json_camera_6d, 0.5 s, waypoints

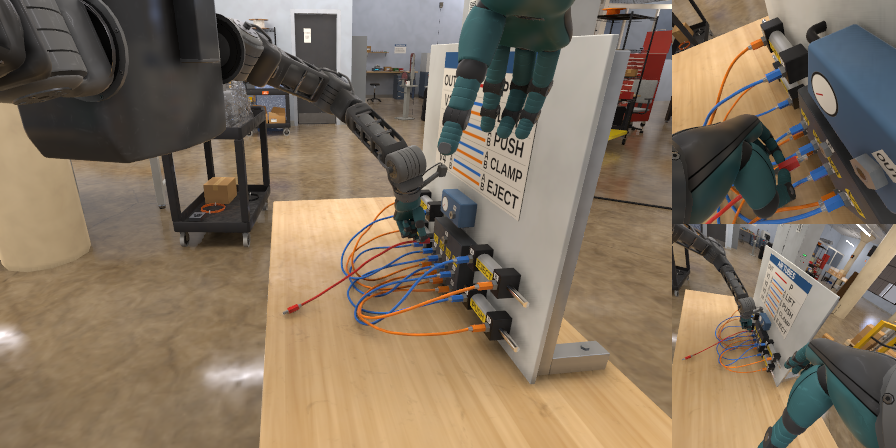R 123 -83 362, -15 87 47, 60 -31 74, 96, tips 15 -12 123, 21 106 124, 4 106 125, -13 107 122. L 215 51 1037, 28 96 -1, 12 -5 -99, 1, tips 18 -35 106, 18 -59 108, 7 -45 63, -10 -43 55. Base. Camera 575, 0 -92 -38
{"right": {"position": [0.123, -0.083, 0.362], "rotation": [-0.790, -0.391, 0.472, 0.595, -0.306, 0.743], "gripper": 0.096, "thumb": [0.015, -0.012, 0.123], "index": [0.021, 0.106, 0.124], "middle": [0.004, 0.106, 0.125], "ring": [-0.013, 0.107, 0.122]}, "left": {"position": [0.215, 0.051, 1.037], "rotation": [0.953, -0.276, 0.124, 0.116, -0.047, -0.992], "gripper": 0.001, "thumb": [0.018, -0.035, 0.106], "index": [0.018, -0.059, 0.108], "middle": [0.007, -0.045, 0.063], "ring": [-0.010, -0.043, 0.055]}, "base": [0.000, 0.000, 0.000]}

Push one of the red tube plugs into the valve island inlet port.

{"right": {"position": [0.123, -0.083, 0.362], "rotation": [-0.790, -0.391, 0.472, 0.595, -0.306, 0.743], "gripper": 0.096, "thumb": [0.015, -0.012, 0.123], "index": [0.021, 0.106, 0.124], "middle": [0.004, 0.106, 0.125], "ring": [-0.013, 0.107, 0.122]}, "left": {"position": [0.222, 0.051, 1.037], "rotation": [0.954, -0.281, 0.102, 0.092, -0.048, -0.995], "gripper": 0.000, "thumb": [0.021, -0.055, 0.093], "index": [0.023, -0.038, 0.093], "middle": [0.007, -0.044, 0.063], "ring": [-0.010, -0.042, 0.056]}, "base": [0.000, 0.000, 0.000]}
